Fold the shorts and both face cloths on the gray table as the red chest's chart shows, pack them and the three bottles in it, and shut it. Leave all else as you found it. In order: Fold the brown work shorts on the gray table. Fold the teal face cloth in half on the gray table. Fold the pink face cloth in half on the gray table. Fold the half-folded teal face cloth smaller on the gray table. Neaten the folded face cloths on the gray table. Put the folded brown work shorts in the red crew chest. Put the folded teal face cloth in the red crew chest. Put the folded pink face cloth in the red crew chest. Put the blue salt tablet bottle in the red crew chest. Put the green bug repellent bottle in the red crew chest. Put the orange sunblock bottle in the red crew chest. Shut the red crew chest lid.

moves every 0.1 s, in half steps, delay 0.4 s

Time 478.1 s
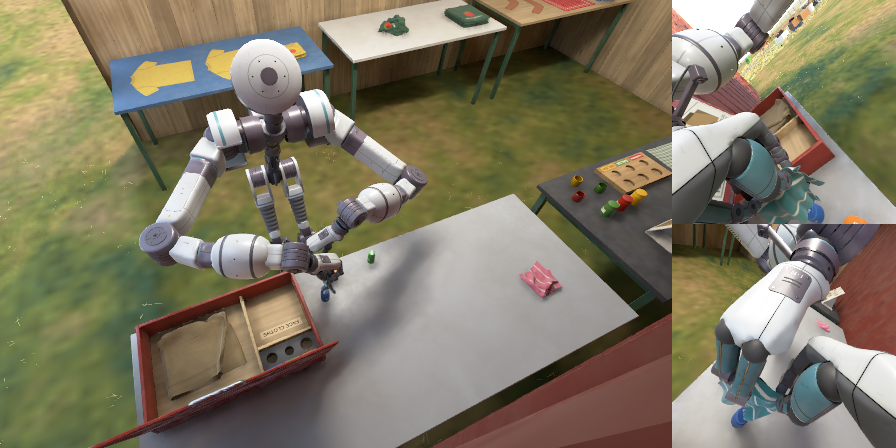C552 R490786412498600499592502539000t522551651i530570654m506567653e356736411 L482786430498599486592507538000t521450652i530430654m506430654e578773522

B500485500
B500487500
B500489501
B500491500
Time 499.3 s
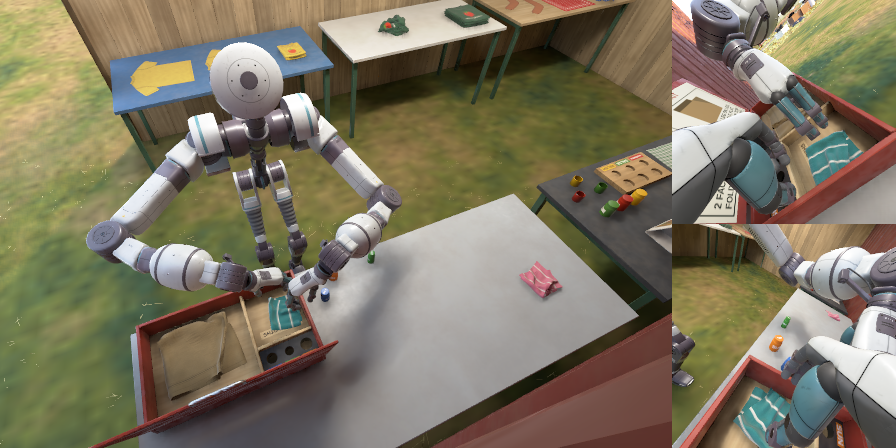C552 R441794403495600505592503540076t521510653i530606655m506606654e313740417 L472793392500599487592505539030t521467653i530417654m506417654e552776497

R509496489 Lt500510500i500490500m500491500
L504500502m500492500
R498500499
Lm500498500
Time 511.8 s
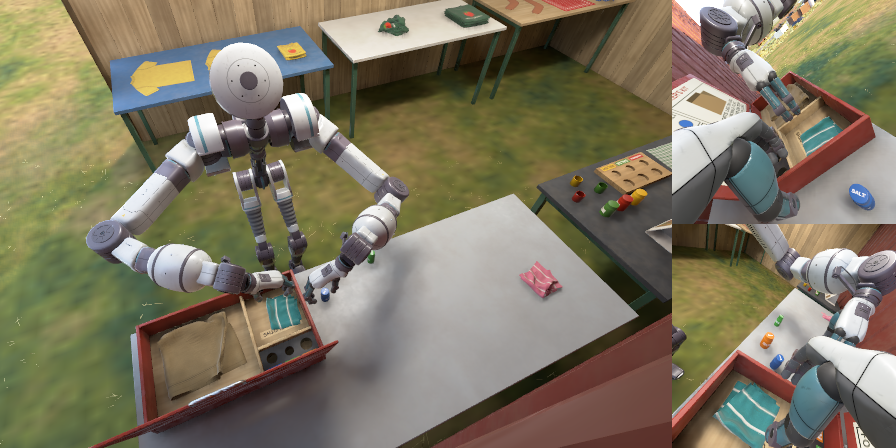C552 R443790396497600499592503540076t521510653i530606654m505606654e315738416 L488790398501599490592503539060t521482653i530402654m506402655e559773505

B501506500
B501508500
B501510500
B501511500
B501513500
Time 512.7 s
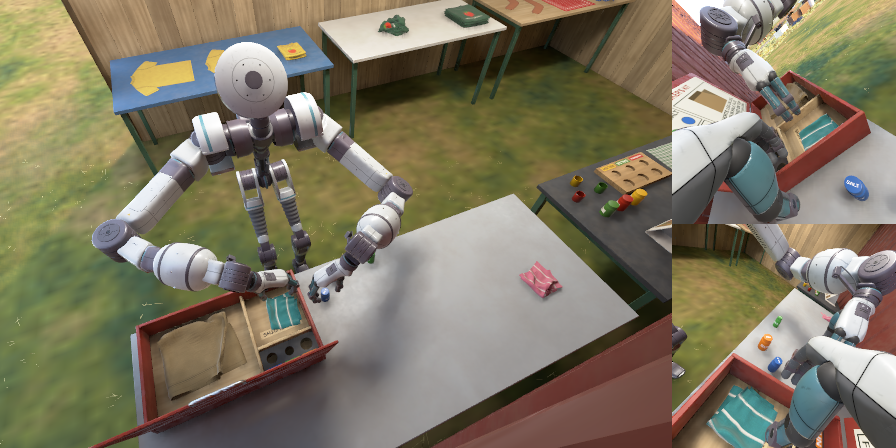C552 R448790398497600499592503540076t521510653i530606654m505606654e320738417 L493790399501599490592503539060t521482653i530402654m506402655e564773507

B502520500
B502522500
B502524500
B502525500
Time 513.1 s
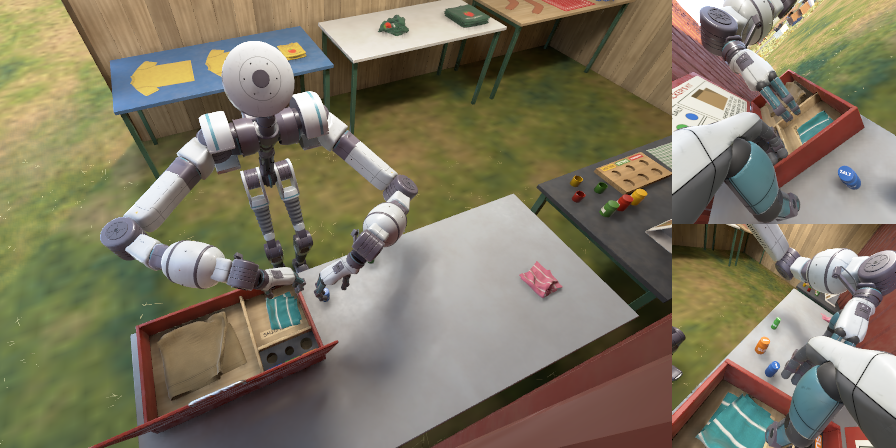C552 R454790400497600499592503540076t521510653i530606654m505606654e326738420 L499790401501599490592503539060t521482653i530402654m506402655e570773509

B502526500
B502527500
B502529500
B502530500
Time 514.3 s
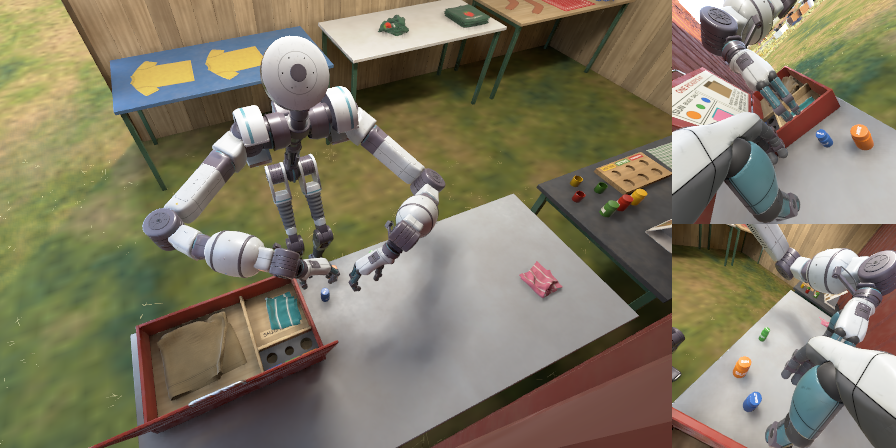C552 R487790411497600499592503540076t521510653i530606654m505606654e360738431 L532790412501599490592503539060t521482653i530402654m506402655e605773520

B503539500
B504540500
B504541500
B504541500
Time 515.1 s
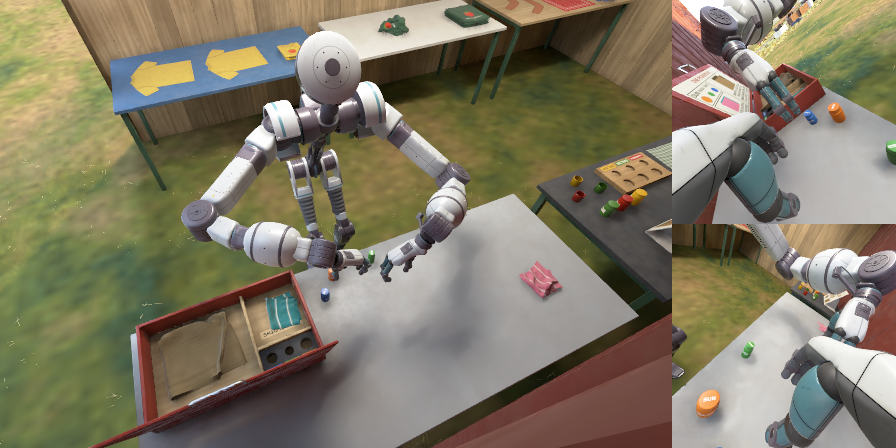C552 R515790420497600499592503540076t521510653i530606654m505606654e387738440 L560790421501599490592503539060t521482653i530402654m506402655e631773529

B504543500
B504544500
B504544500
B504544500
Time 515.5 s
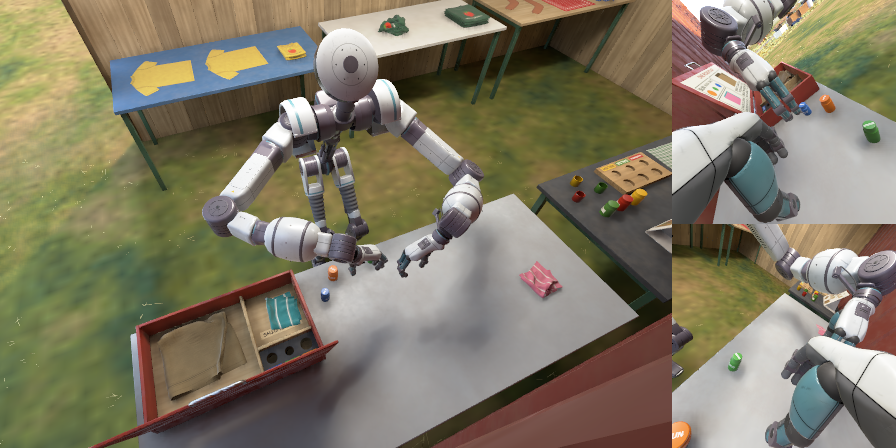C552 R531790425497600499592503540076t521510653i530606654m505606654e403738445 L576790427501599490592503539060t521482653i530402654m506402655e647773534

B504544500
B503544500
B503544500
B504544500
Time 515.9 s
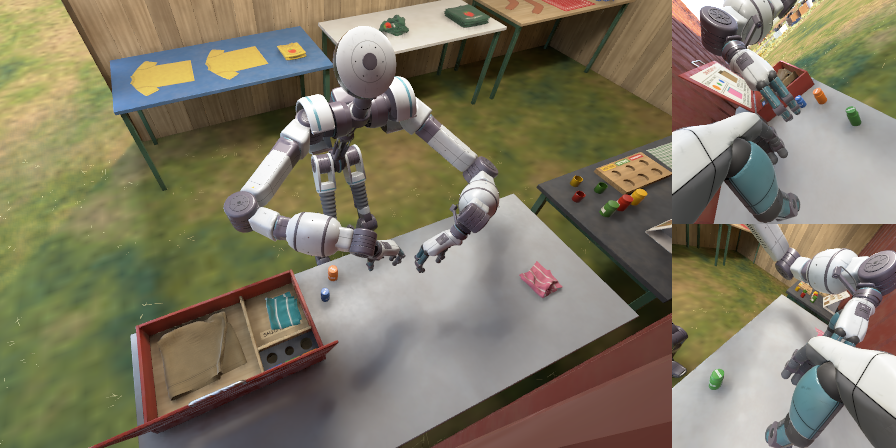C552 R550790431497600499592503540076t521510653i530606654m505606654e424738452 L596790433501599490592503539060t521482653i530402654m506402655e668773541

B504544500
B504543500
B504543500
B504543500
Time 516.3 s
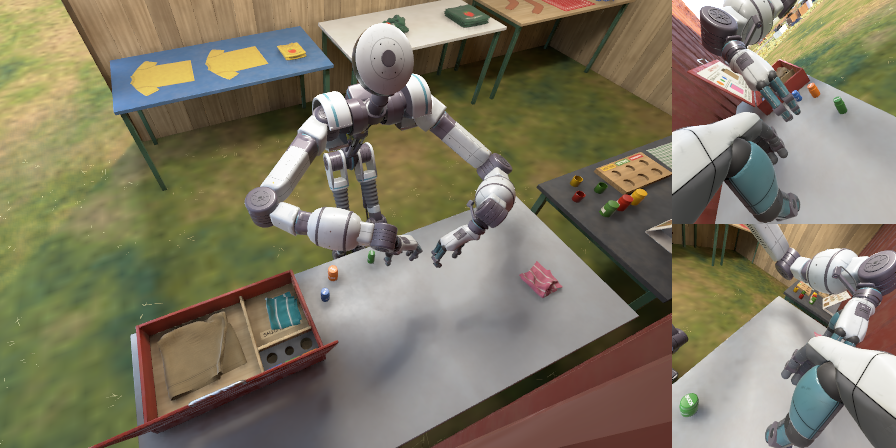C552 R565790437497600499592503540076t521510653i530606654m505606654e437738456 L611790438501599490592503539060t521482653i530402654m506402655e681773546

B503543500
B503542500
B503541500
B504541500
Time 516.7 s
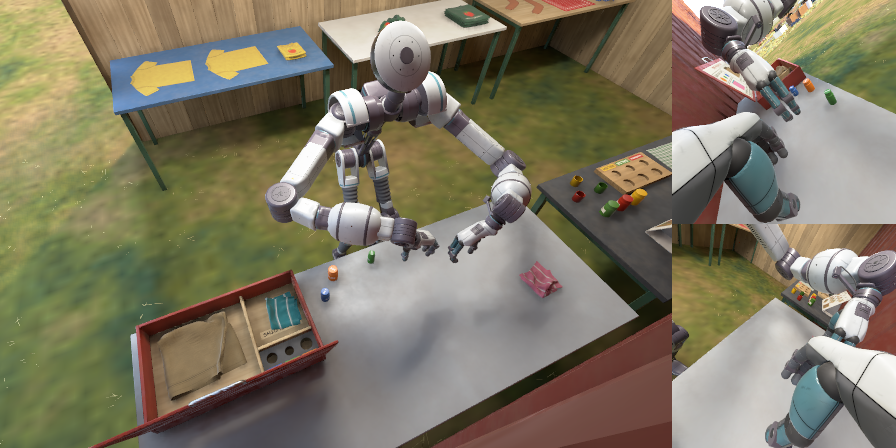C552 R582790442497600499592503540076t521510653i530606654m505606654e454738462 L628790443501599490592503539060t521482653i530402654m506402655e698773551

B504540500
B504539499
B503539500
B503538500
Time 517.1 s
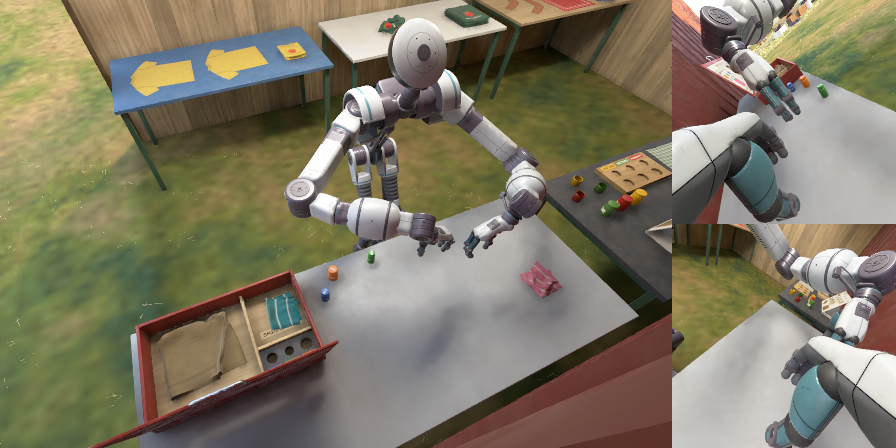C552 R601790448497600499592503540076t521510653i530606654m505606654e474738469 L646790450501599490592503539060t521482653i530402654m506402655e719773558

B503537500
B503536500
B503535500
B503534500
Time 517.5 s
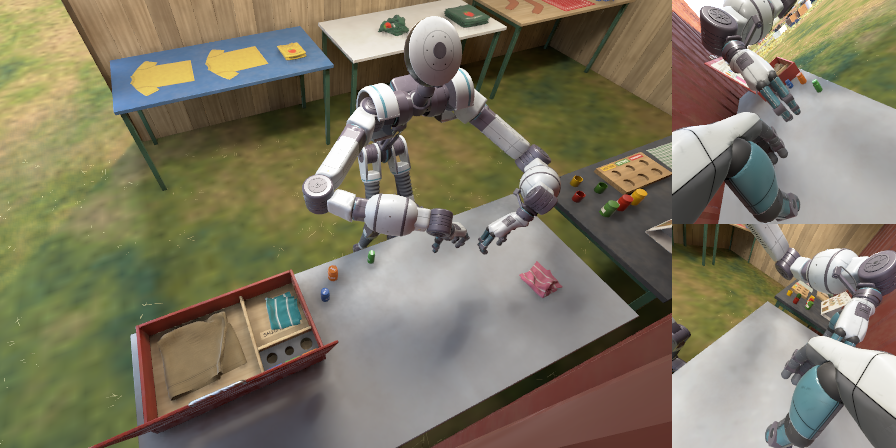C552 R616790453497600499592503540076t521510653i530606654m505606654e490738473 L661790454501599490592503539060t521482653i530402654m506402655e734773563

B503533500
B502532500
B502531500
B502529500
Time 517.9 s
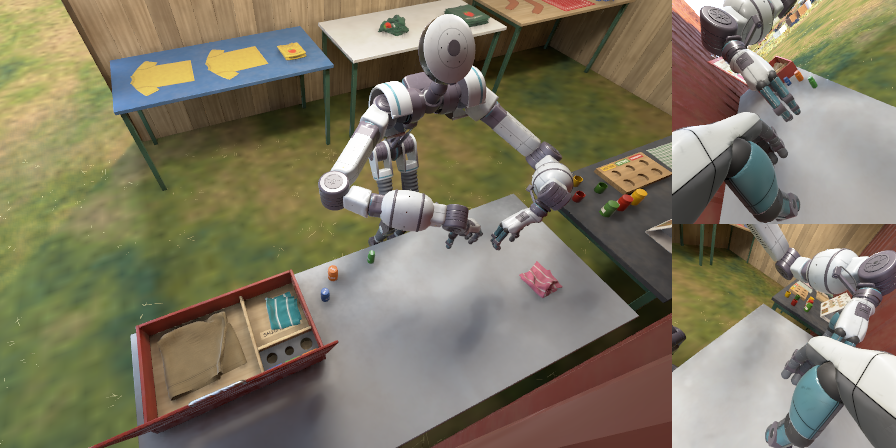C552 R628790457497600499592503540076t521510653i530606654m505606654e500738477 L674790459501599490592503539060t521482653i530402654m506402655e744773566

B503528500
B503527500
B502526500
B502524500
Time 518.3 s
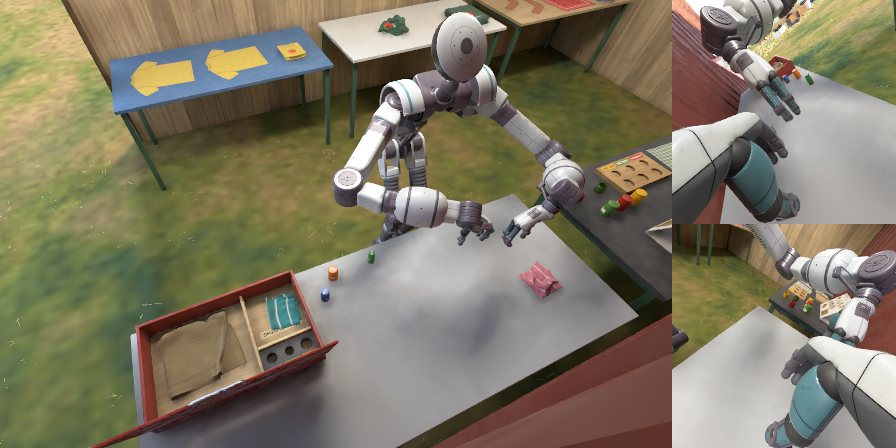C552 R642790462497600499592503540076t521510653i530606654m505606654e515738482 L688790463501599490592503539060t521482653i530402654m506402655e759773571

B502523500
B502521500
B502520500
B502518500
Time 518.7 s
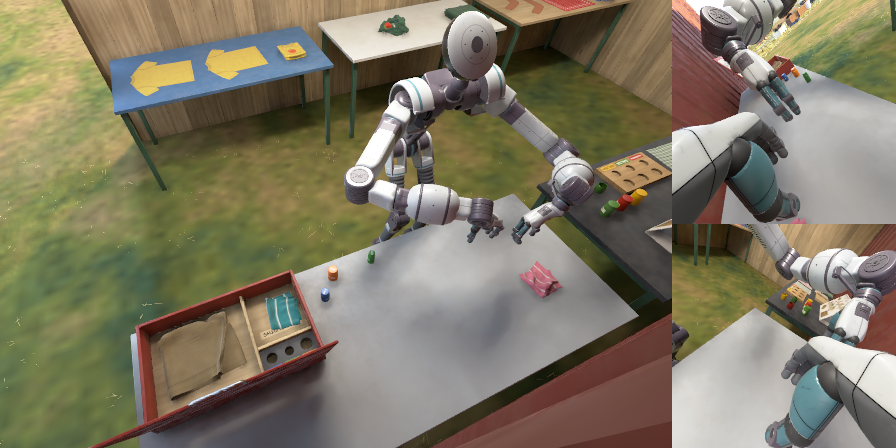C552 R653790465497600499592503540076t521510653i530606654m505606654e525738485 L698790466501599490592503539060t521482653i530402654m506402655e770773575

B501517500
B501515500
B501514500
B501512500
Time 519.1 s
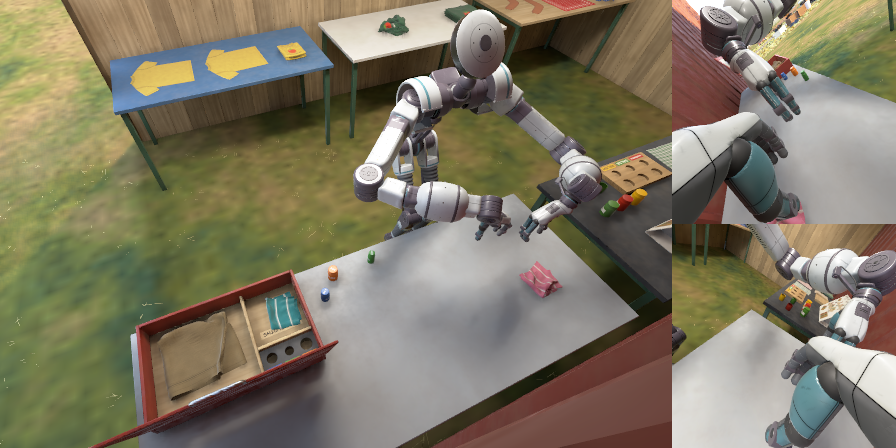C552 R660790468497600499592503540076t521510653i530606654m505606654e532738487 L705790469501599490592503539060t521482653i530402654m506402655e776773577

B501511500
B501509500
B501507500
B500505500
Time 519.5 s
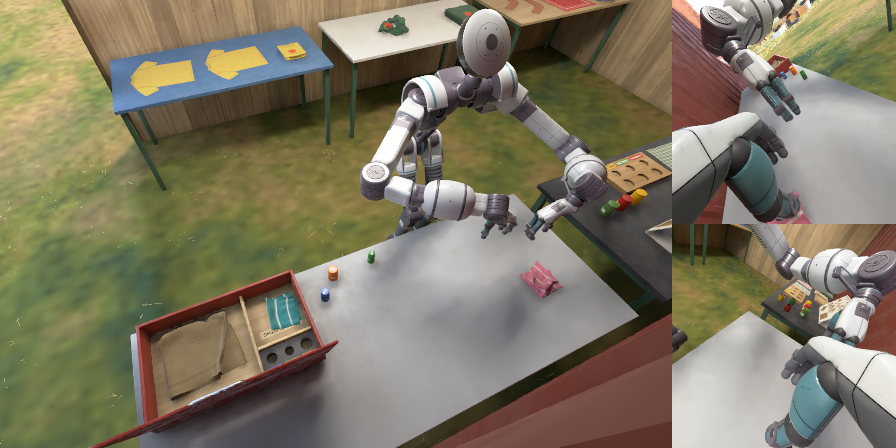C552 R666790470497600499592503540076t521510653i530606654m505606654e538738489 L711790471501599490592504539060t521482653i530402654m506402655e782773579

B500504500
hold
hold
hold
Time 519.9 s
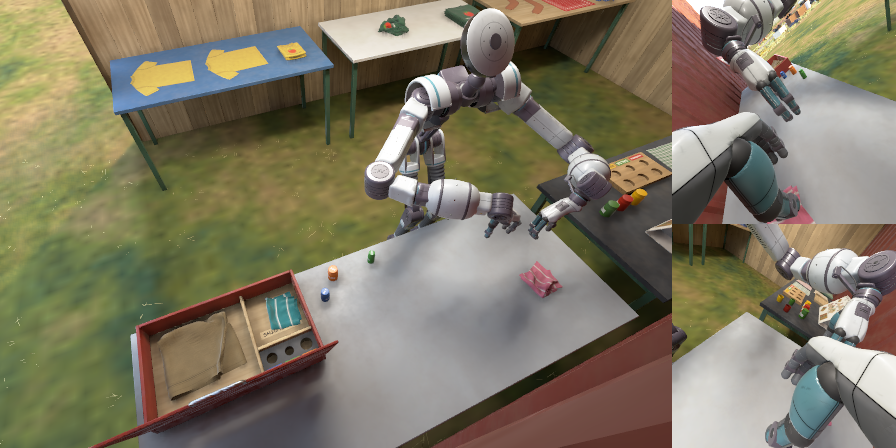C552 R670790471497600499592503540076t521510653i530606654m505606654e542738491 L715790472501599490592504539060t521482653i530402654m506402655e786773580

hold
R505504491t500502500i500498500m500497500 L504502489t501499500i500501500m500501500
R511506483498498499500t500504500i500496500m500499500 L511504481502498501500t501498500i500502500m500502500
R517510477496496498500t501514499i500490500m500495499 L514506471504496502500t501496500i500501500m500501500
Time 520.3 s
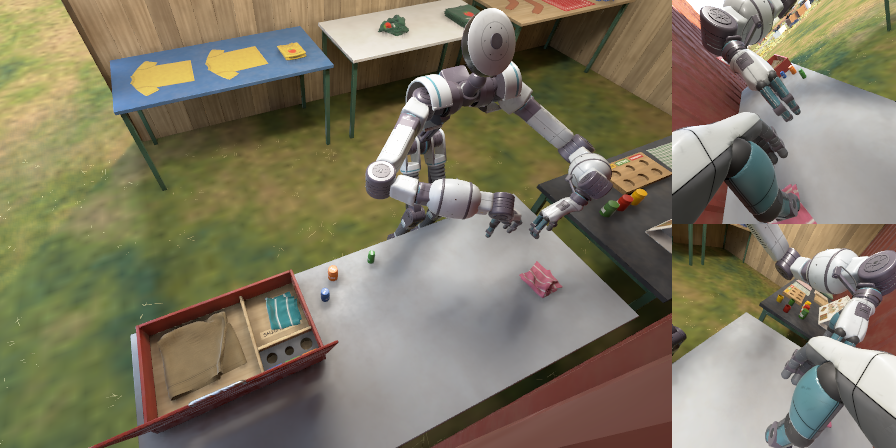C552 R671790471497600499592503540076t521510653i530606654m505606654e542738491 L716790473501599490592504539060t521482653i530402654m506402655e787773580

R519512474496496498500t500501500i500497500m500498500 L517508466504496502500t500492500i500503500m500502500
R521512470496496498500t500501500i500497500m500495500 L516508463501496503500t500498500m500503500
R523514471496496498500t500502500i500497500m500499500 L517508461501496503500t500496500i500503500
R527516472495496497500t500514499i500491500m500496500 L516508459502496501500t500501500i500501500m500501500
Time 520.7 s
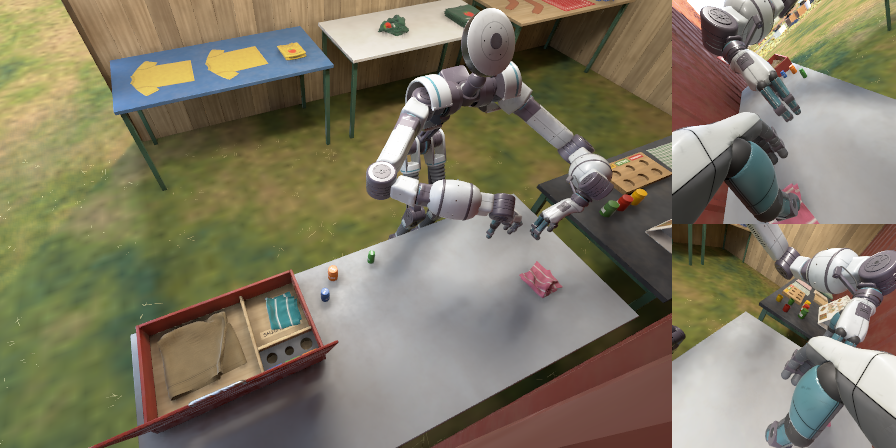C552 R672790469498600499591502541071t521513653i530603654m506605654e545739490 L717791470500600490592503540058t521481653i530403654m506403655e785773578

R530518471t500501500i500498500m500498500 L516510454502496501500t500501500
R533518470495496497500t500501500i500499500m500495500e535504487 L515514451502496501500t500496500i500503500m500502500
R534522471t500499500i500499500m500495500 L516516450504496502500t499500500i500501500
R536524472495496497500 L515518449504494502500t500501500m500501500
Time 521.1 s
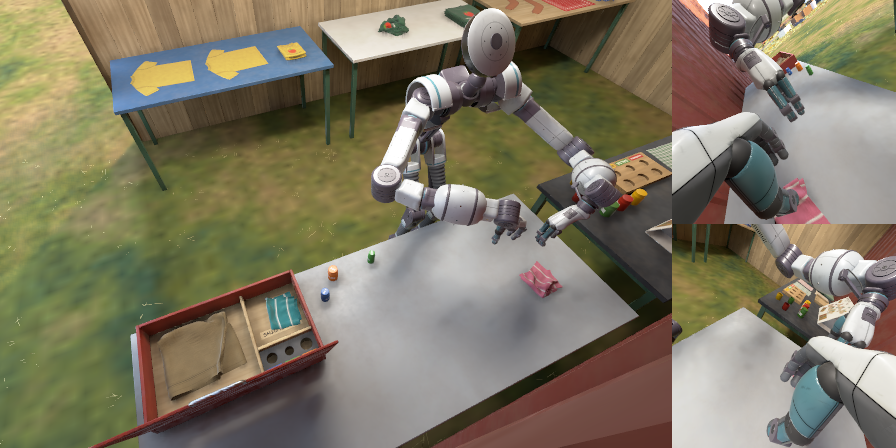C552 R676793463499600497590502543060t522518653i530597654m506601654e550741488 L720792462498600492591505542050t522476653i530406654m506406655e782772573

R538526473495496497500t500504500i500496500m500496500 L510520448t500495499i500504499m500502499
R540528474495496497500i500497500m500496500 L508524448502496501500t500499500i500501500m500502500
R539530476496496498500t500506500i500496500m500498500 L506526448501496503500t500497500i500504500m500504500
R538534477496496498500t501516497i500490498m500495499 L502532451501496503500t500496500m500502500
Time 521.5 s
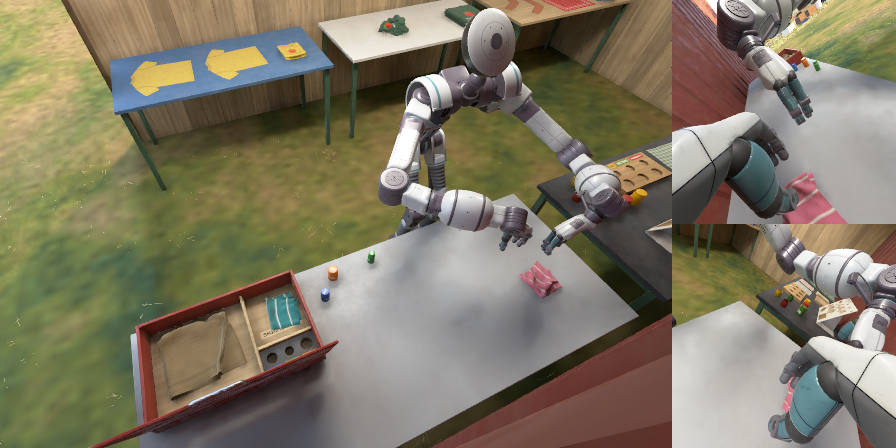C552 R683797457501600494589502545052t522522653i530594654m506595654e558743485 L724795452497600495589505545047t521475653i530407654m506407655e777771566

R538534480495498497500t500501500i500499500m500498500e539512492 L498536453500496500500t500501500i500500501
R538538484495498497500t500503500i500497500m500498500 L493540455500496500500t500499500i499500500m500501500
R534538484t499493501i500504501m500500501 L490542460500496500500t500493499i500505499m500503499e470498472
R533542486498498499500 L489546466t500500501i500501500m500501501
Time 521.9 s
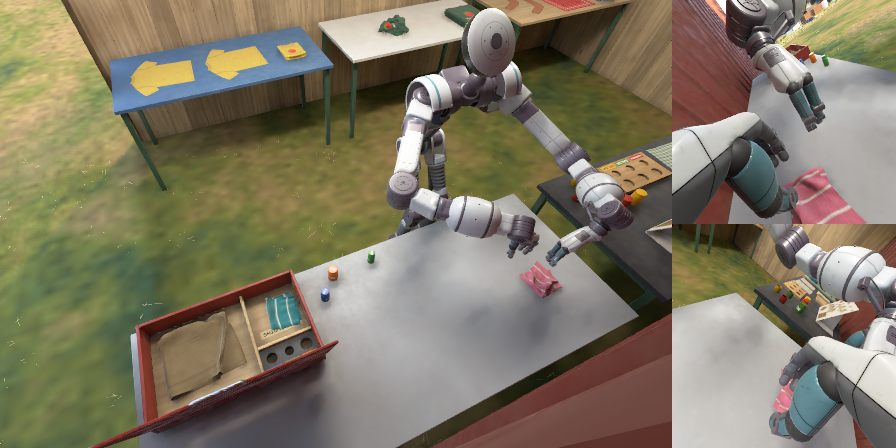C552 R690802452502600492588502548045t522526653i530590654m506591654e564746484 L725799443496600496588506547044t521474653i530409654m506409654e772771561

R530542487 L488548473
R528546490 L487552479m500499501
R524544490 L487550482t500502500
R520544493 L489548487
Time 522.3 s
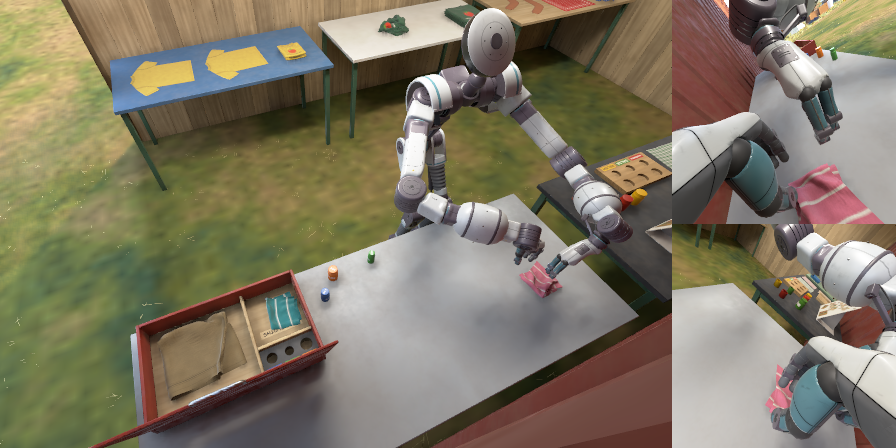C552 R699811448504599489587502549038t522530653i530587654m506589654e574750482 L724808433495600498587506550036t522469652i530413654m506412654e764771553

R517542494e522516501 L489548492
R516542495e521514500 L492546493
R512540495e517514502 L494542494
R511538497 L495540497
